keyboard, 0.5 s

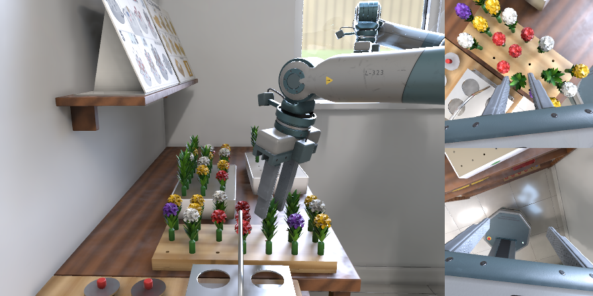R 477 99 1236, 0 100 0, 50 0 86, 128. L 91 274 656, -18 96 20, 74 0 67, 41. Base. Camera 401, 0 23 97, 100 1 0

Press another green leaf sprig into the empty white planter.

L> x18
